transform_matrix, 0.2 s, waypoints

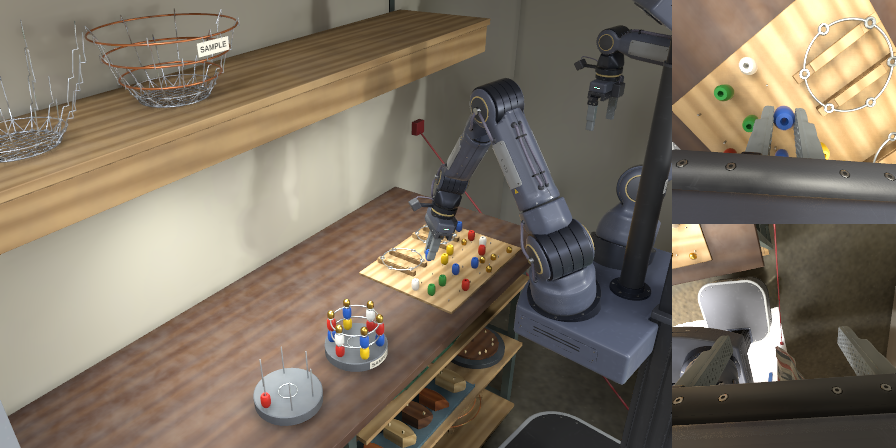R 278 -377 377, 0 0 -100, 0 -100 0, 110. L 467 135 91, 15 19 -97, 80 -60 0, 20. Base. Camera -429 1287 993, 65 -59 -48, -69 -73 -4
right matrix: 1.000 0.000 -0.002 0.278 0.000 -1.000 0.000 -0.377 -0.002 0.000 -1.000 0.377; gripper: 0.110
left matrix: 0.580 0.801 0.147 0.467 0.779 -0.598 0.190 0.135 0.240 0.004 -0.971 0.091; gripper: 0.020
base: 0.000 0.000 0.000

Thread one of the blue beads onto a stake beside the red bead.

right matrix: 1.000 0.000 -0.001 0.278 0.000 -1.000 -0.002 -0.377 -0.001 0.002 -1.000 0.377
left matrix: 0.579 0.803 0.144 0.465 0.779 -0.596 0.192 0.186 0.240 0.001 -0.971 0.113; gripper: 0.010
